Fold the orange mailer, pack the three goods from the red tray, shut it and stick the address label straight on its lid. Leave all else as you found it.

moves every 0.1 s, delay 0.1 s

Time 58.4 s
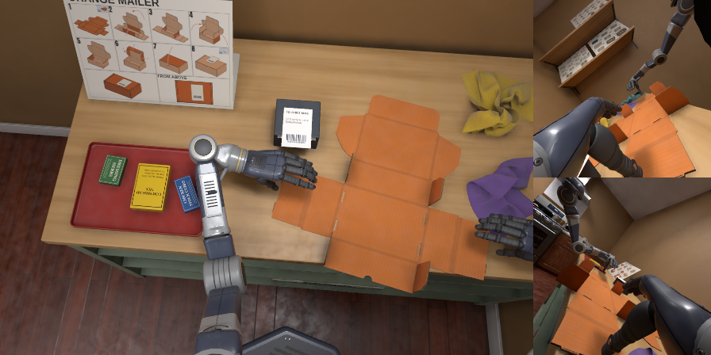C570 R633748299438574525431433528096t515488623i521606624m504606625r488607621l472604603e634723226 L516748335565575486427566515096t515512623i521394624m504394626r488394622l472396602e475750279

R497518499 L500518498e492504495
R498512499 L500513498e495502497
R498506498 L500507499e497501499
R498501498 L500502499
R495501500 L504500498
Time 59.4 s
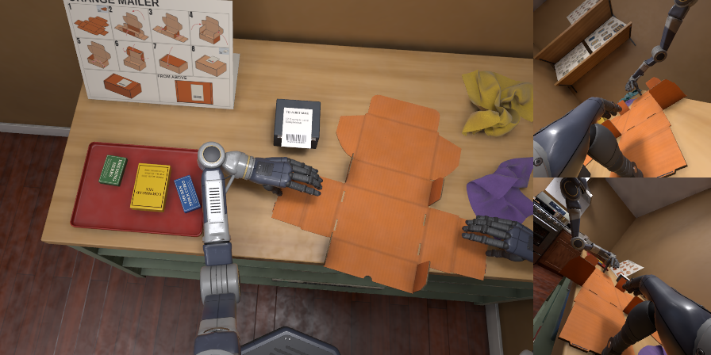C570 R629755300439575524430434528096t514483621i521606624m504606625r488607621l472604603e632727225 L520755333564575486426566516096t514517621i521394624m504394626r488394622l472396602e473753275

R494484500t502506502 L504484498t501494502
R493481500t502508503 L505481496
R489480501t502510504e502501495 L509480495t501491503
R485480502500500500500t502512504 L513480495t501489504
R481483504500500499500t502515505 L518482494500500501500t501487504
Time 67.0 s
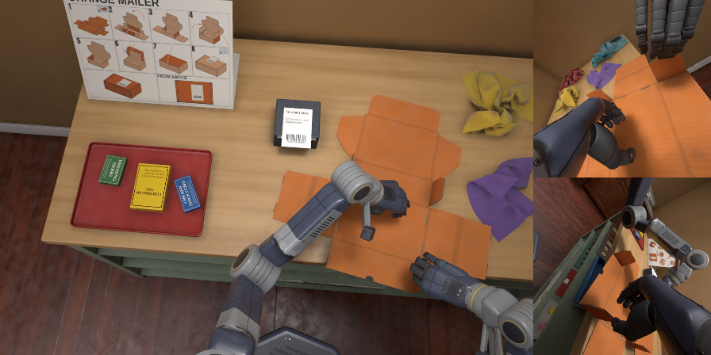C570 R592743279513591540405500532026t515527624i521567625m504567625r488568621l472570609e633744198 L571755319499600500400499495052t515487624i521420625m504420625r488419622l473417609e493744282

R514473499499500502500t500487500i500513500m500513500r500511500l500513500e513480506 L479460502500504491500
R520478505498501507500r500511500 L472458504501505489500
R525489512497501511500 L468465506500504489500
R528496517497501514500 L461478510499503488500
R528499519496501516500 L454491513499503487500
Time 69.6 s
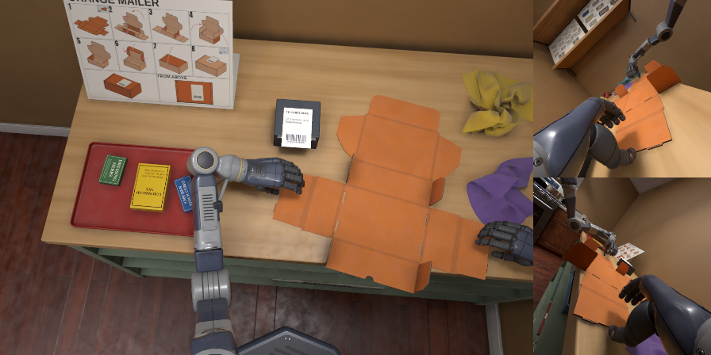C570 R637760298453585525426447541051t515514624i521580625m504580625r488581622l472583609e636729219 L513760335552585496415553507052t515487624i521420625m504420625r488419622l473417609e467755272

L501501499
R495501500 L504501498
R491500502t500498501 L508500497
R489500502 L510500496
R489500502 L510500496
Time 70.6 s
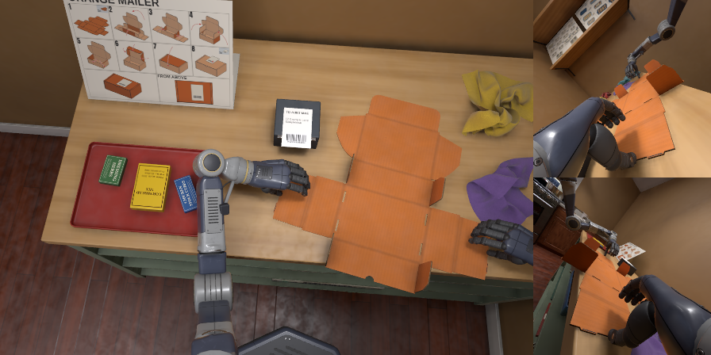C570 R634760299455585526425448541057t513508624i521580625m504580625r488581622l472583609e635732217 L516760334552586496415552507058t513493624i521420625m504420625r488419622l473417609e468756271

Lt504489500
Rt505509500 Lt504488500
Rt505510500 Lt505487500
R495502501t505511500 L504501498t505486499
R494498501 L505498498t505485499
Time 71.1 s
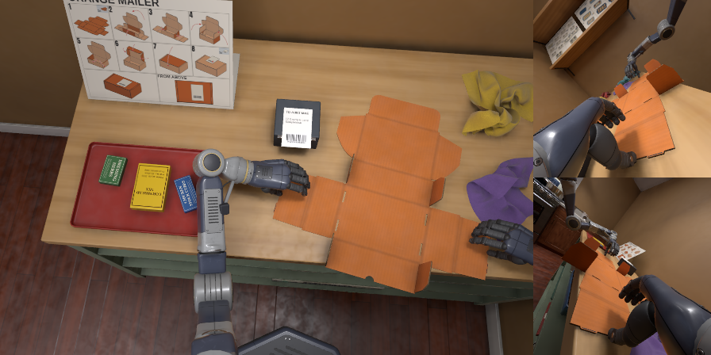C570 R634759299455586526425448541056t514509625i521580625m504580625r488581622l472583609e635732217 L516760334551586497414551507058t513492625i521420625m504420625r488419622l473417609e468755271

R493495501t505512499 L506495497t505484499
R493492500t505515499 L506491497t505482499
R493489500t505518499 L506489496t505480499
R492488501t505521499 L507488496t505479498
R490488502t506524498 L508488496t506478498
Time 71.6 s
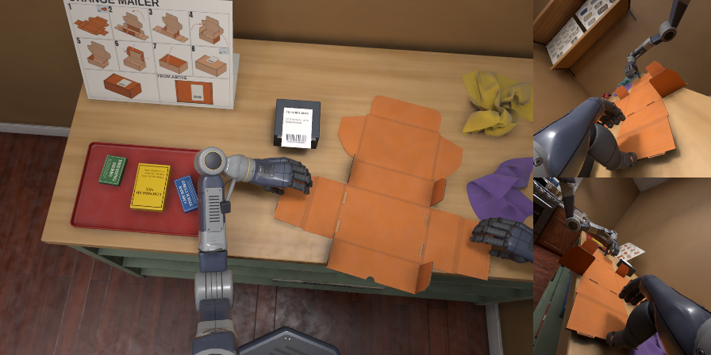C570 R633756299455586525425448541062t514503624i521580625m504580625r488581622l472583609e635732217 L517756334551586496414551507059t514493624i521420625m504420625r488419622l473417609e469755272

R489488502t506525498 L509488496t506476498
R490491502t506528497 L509492496t506476497
Rt507529497 Lt506475497
Rt507529497 Lt507474497
R492503502t507529496 Lt507474497
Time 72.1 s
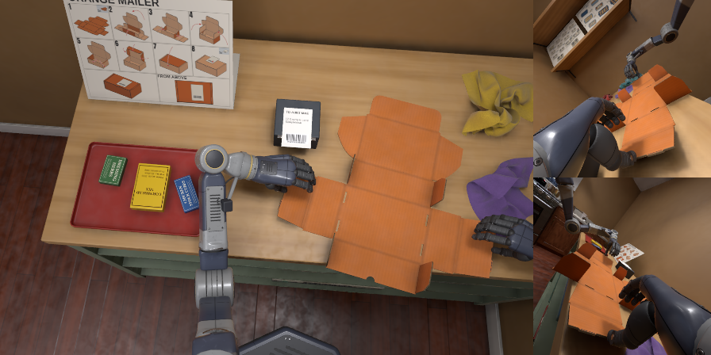C570 R632751300456586525424449541058t514507624i521580625m504580625r488581622l472583609e635731216 L519751334551586497414551507056t514491624i521420625m504420625r488419622l473417609e469754273

Rt507530496
R488499503500500502500t507531496 L510499496499501498500t507474496
R482493505500500501500t508531496 L516493494499501499500t507474496
R476492507499499500500t508530495e498503500 L522491493499500501500t507474496
R472495509497499498500t508528495 L526495493499500504500t507476496
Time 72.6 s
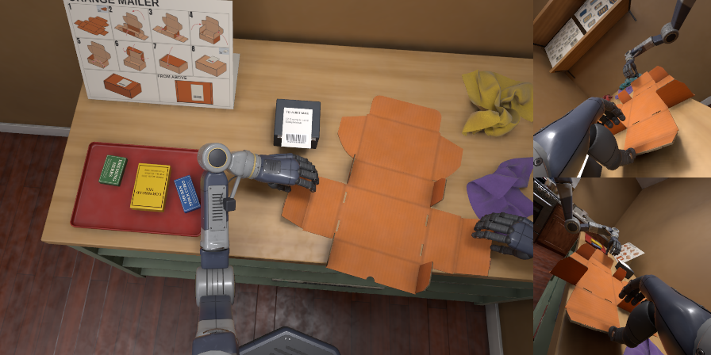C570 R629746300458587525423451542049t515516624i521580625m504580625r488581622l472583609e636731216 L521747333549587497413549507049t515484624i521420625m504420625r488419622l473417609e469753274

R472501510496500497500 L526500493499501505500t506486498
R478497508497500496500t498490503 L523497493500500505500t499508503
R479495504498500494500t494478505 L520494492501499506500t495519504
R478496503498500493500t494478504 L519496491501500507500t495520503
R478501504497500494500t496486502 L520500492501500507500
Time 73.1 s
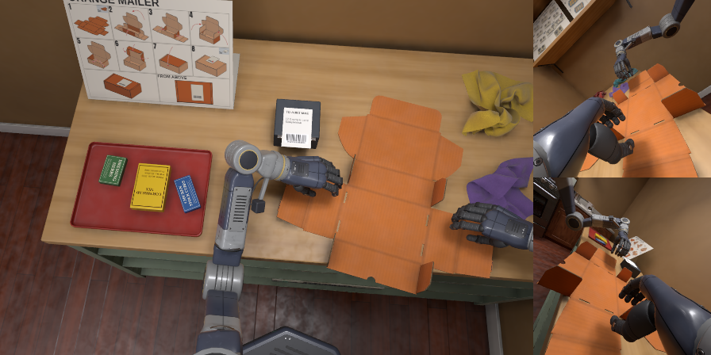C570 R617746305467593518419462544042t517523624i521580625m504580625r488581622l472583609e635732218 L534745330538593497408538507043t518477624i521420625m504420625r488419622l473417609e474752276

R479504506496500494500 L520505494501500507500t498506500
R480507506496500494500e498497506 L519508495501500507500
R481509506497500494500e498497506 L518509495501500507500
R486507503498500495500 L512507495501500505500
L505502497
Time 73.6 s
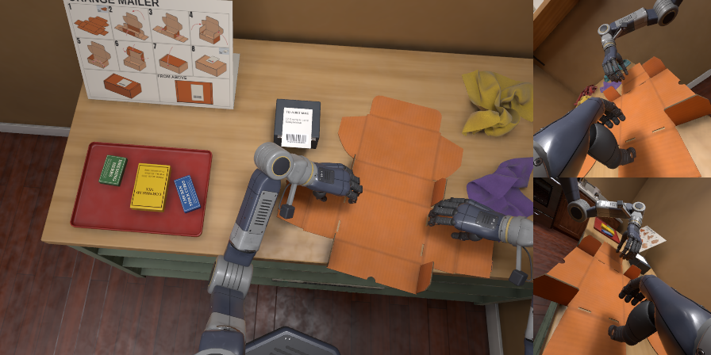C570 R606749308478597512415475546051t515514625i521580625m504580625r488581622l472583609e634731221 L544749327524597498403524508052t515486624i521420625m504420625r488419622l473417609e478750278

hold
L499499499
Rt500502500i500499500m500499500r500499500 Lt500499500i500501500m500501500r500501500
R511497494502501503500t500506500i500491500m500490500r500491500l500491500 L488497501499501497500t500495500i500509500m500509500r500509500l500509500
R529493486504502507500i500490500r500489500l500490500 L471493504499501492500i500510500m500510500r500505500l500511500
R540491482505502510500t500505500i500495500m500495500r500495500l500496500 L461491506499502489500t500495500i500505500m500505500r500505500l500504500
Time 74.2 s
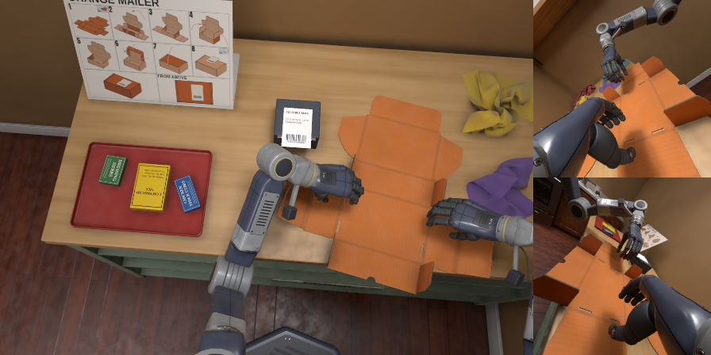C570 R608749307477597513415474547047t515516625i521577626m504577626r488578622l472580609e634731220 L543749327525597498404525509048t515485624i521422626m504422625r488422622l473419609e478750278

R541492482506502510500t500505500i500497500m500497500r500497500l500497500 L459492506499502488500t500496500i500503500m500503500r500504500l500503500
R538496484507503511500t500503499i500498500e505502487 L461497507498502487500t500496500
R534502486507505511500t501509498i500494499m500496499e503504487 L465503508498501486500t500496500m500502500
R531506488508506512500t500502500i500499500m500499500e500507490 L468506508498500486500t500495499i500504499m500502499
R530508489508506512500i500501500m500501500 L469507508498500486500t500499500i500501500m500501500
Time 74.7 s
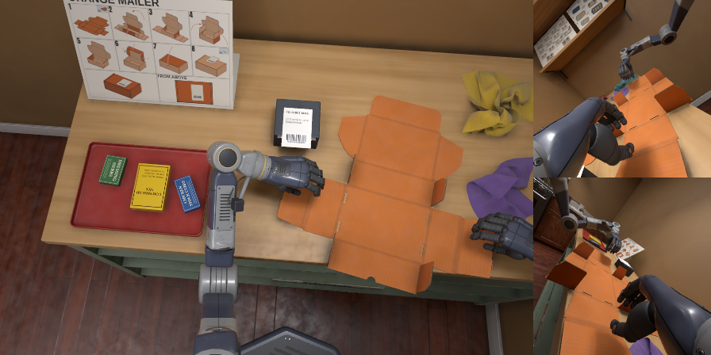C570 R629746299460588526426452547030t515524624i521569625m504569625r488571622l472573609e636734211 L523746331548588494413548510033t515478624i521430626m504430625r488429622l472427609e471753275

R526511490507505510500 L473511507499500488500t500499500i500499500
R518515492506504508500m500501500 L479515505499500491500t500501500m500499500
R510519495503502505500 L487519503499500494500i500499500
R504521498 L494522501
R500520499 L499521499
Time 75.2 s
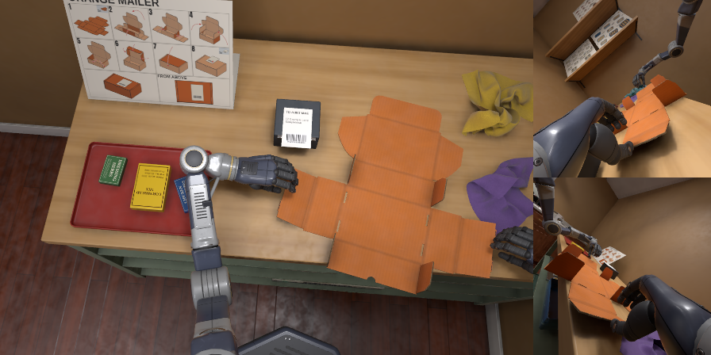C570 R641754295448575540440434546031t515524625i521570625m504570625r488571622l472572609e635737209 L511753334565576492425565508031t515476624i521430625m504430625r488429622l472427609e467754273

R499516499 L500516499
R499510499 L500509499
hold
L499500499
hold
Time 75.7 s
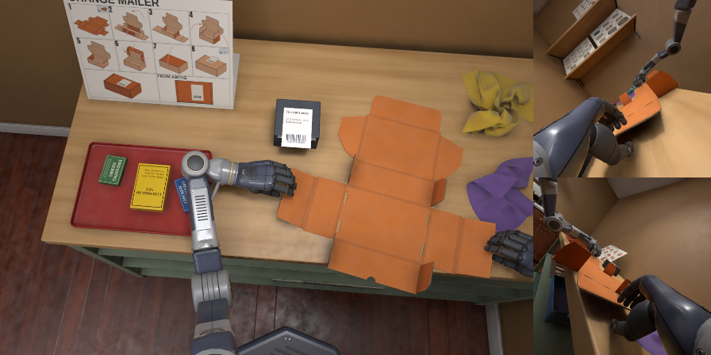C570 R641761295448575540440434546031t515524625i521570625m504570625r488571622l472572609e634738210 L510761334565576492425566508032t515477624i521430625m504430625r488429622l472427609e467755271

Rt500502500m500499500r500499500l500499500 Lr500501500
R497499500t500506500i500495500m500495500r500495500l500495500 L502500498t500496500i500505500m500504500r500506500l500505500
R494499501t500506500 L505500497
R492500501t500506500i500495500m500495500r500495500l501494500 L507500497t500496500i500505500m500504500r500506500l500505500
R491500501t500505500i500495500m500495500r500495500l501494500 L508500497t500497500i500505500m500504500r500506500l500506500
R492499501t500505500i500495500m500495500r500495500l500494500 L507499497t500497500i500505500m500504500r500506500l500506500
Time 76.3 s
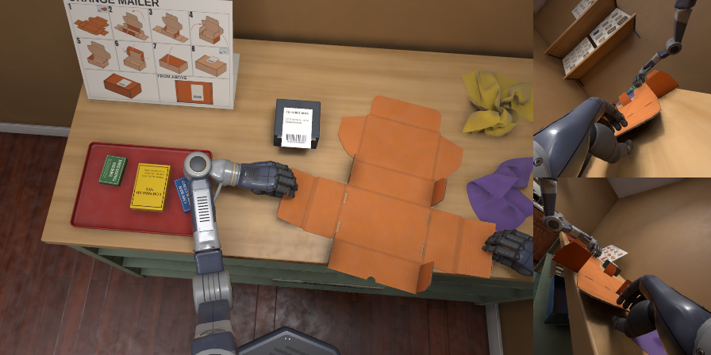C570 R639761296448576540440435546019t515530625i521565625m504565625r488565622l472567609e633739210 L512761334565576492425565508023t515473624i521435625m504434625r488435622l472432609e468756270

R495498501t500505500i500495500m500495500r500495500l500494500 L504498498t500497500i500505500m500504500r500506500l500506500
R497497500t500505500i500495500m500495500r500495500l500494500 L502497499t500496500i500505500m500504500r500506500l500506500e497499501
R497496500500499500500t500505500i500495500m500495500r500495500l500494500 L501497499i500505500m500504500r500506500l500506500
R498496499t500506500i500495500m500495500r500495500l500494500 L500496499t500496500i500505500m500504500r500506499l500506500
R498496499t500501499i500494500m500499499r500500499 L500496499t500496500i500506500m500504500l501505500
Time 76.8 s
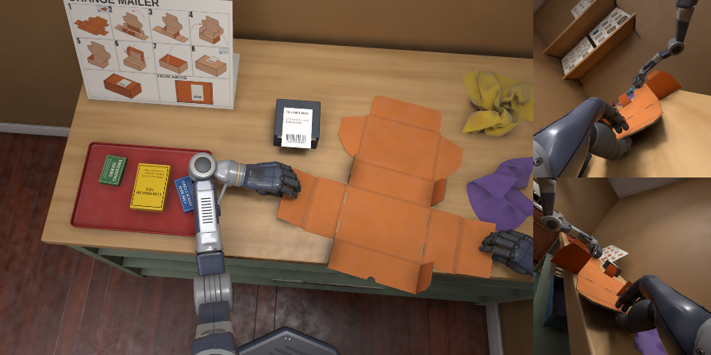C570 R636760296448576539440435546005t515537625i521557626m504558626r488558622l472557610e632741210 L515760333565576492425565508012t515468624i521443626m504440625r488445622l472442610e468756270

R498496499t500505499i500498500m500498499r500498499l500496500 L501496498t500496500i500506500m500504500r500502500
R498497500t501511496i500498498m500497498 L501496498t500501500m500504500r500501500
R498497500t501518494i500496497m500496498 Lm500505500
Rt502520493i499494497m500495498r500497499 Lm500505500
R499499499500500500500t502518494l501499499 Lt500491498i500505498m500500499r500501499l500504500
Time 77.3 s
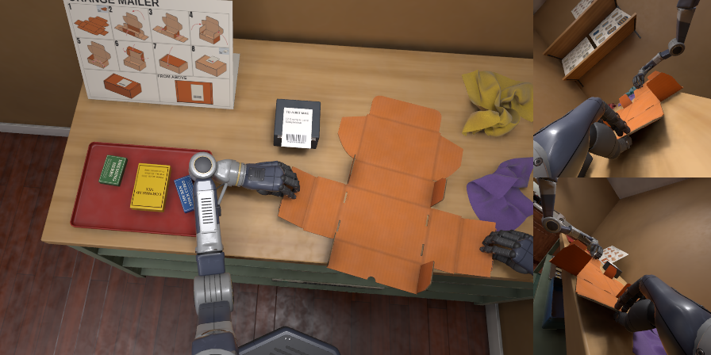C570 R636759297448576539439435545001t515539625i521553625m504556625r487557622l472552610e632741210 L515759333565576492425565508005t515468625i521450626m504447625r487448622l473447610e468756270

Rm501494498 Lt501485496i499508497m500499499r500502499
Rr501496498 Lt502482494i499509496m500500498
Lt502484495i499510496
Lm500502499r501503499
R497498500498500498500 L501498499501500503500i498511496
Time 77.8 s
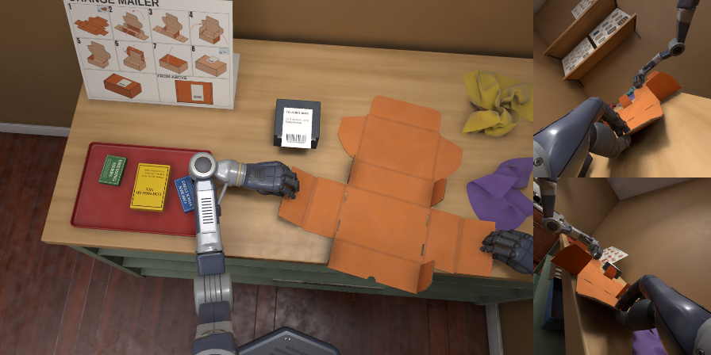C570 R636759297447575539439434545000t515540625i520553625m504556626r487558622l472552609e632741210 L515759333565576492425565508000t515464624i522450625m504448624r487449621l473451610e468756270

R493493502494499492500e506493498 L506493498501500509500m500501500
R489490503491498488500 L510489496501500514500
R487490504490497487500 L513489495502500517500
R486491504489497487500t503518493r500498499l499500500 L514491495502500517500
R484492504489497487500i500497499m500496498 L514492495501501516500i500507497l500501499
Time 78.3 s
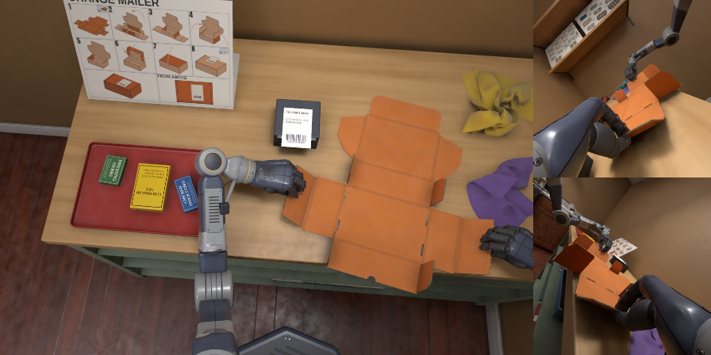C570 R633755298460586530429450549000t514538625i520552624m504555625r488557621l473551609e635737209 L518755332550587495414550510000t514465624i520452625m504449624r488449621l473451610e469755272

R483494505489497487500l499501501 L515494495501501516500
R482496505489497487500t504520493i500499500m500499499 L516495495502500517500
R482499505488497487500 L516497494502500517500t504482494i500504498
R481501505488496487500t505522492i500497499 L516498494501500516500
R481503505488496487500t503522492m500498499l499501501e501481518 L516499495501500516500i500502499r500501499
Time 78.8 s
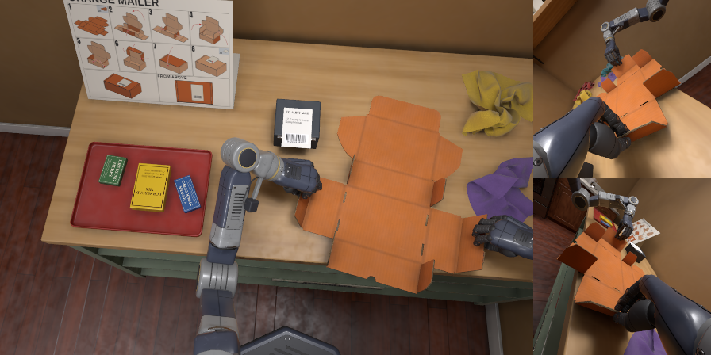C570 R627751300484598514417479551001t514535626i520549624m504553624r488556621l473550608e638730213 L525752330520598499403520512000t514467625i521455624m504449624r488450621l473450609e471750278

R481505505488497488500i500498499 L517500495501500516500i500501500
R483507505488498488500t502522492i500499499l498501501 L517501495501499516500l499502499
R484509504488498487500m500499500l497501501 L517503496501499516500t505480494
R485511504488498486500 L517504496501499516500l498502499
R486513504488499486500l495501501 L517505495501499516500r500501500l497502500
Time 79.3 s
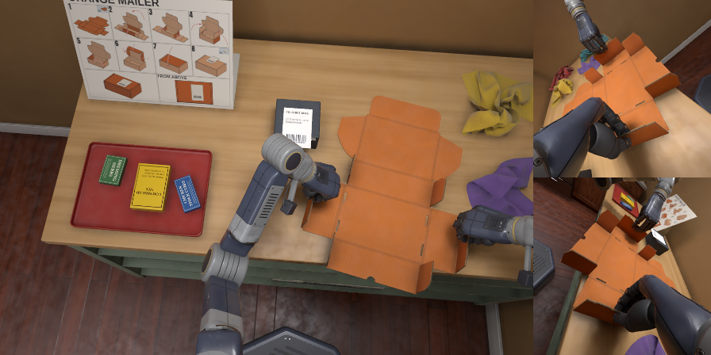C570 R619750302511599499412510546000t514536626i520549623m504552624r488556621l476551609e637721222 L532752328488599502401488512001t514468625i521455624m504449624r488449621l474449609e476743285

R487514504488500487500 L517507495501499516500i499500500
R487515504489501487500i500497499m500498499 L517509495501499517500t505480493
R489512502491502488500t504519493i500495498m500497498 L514509495501499514500l497503499
R495507500m500496498 L507507497501499507500i500502499l497504499
Ri499493497 L502503499t506480493
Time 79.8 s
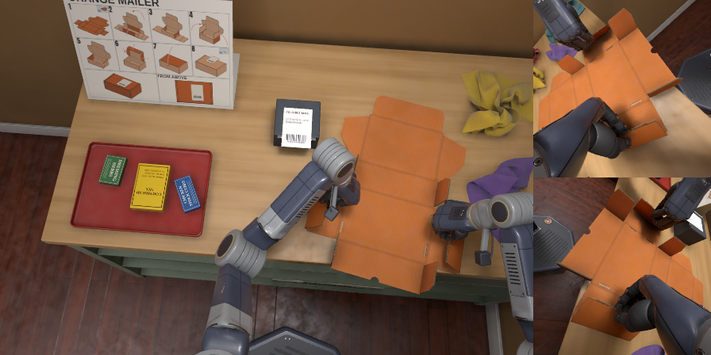C570 R612755304537591484418541540000t513537625i521552624m504554625r487557621l475552609e632715233 L539755326459591505410459512001t514467625i520454624m504449624r487449621l473448610e486736289

R501502498t504518494l495500501
Rl494500501 Li500501500
R501503498 L501502499
R501504499e500498501 L505504498
R501502499 L506502498
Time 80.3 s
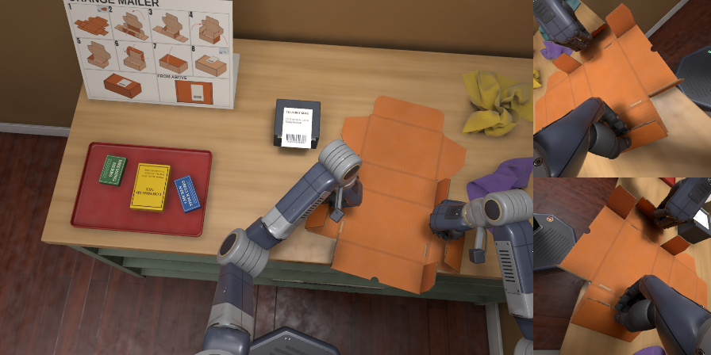C570 R611755305538591483418542540000t513537625i520552624m504554625r487557621l475551609e632715234 L540755326458590506410457512001t514468625i520454624m504449624r488449621l473448610e486736289

R502495499 L504494499
R500487499t506518494m501495497l494501500 L503487499
R496483499 L503483498e501489506
R494483500 L503483497i500501500l497504499e499486508
R492483500 L505484497e498484508
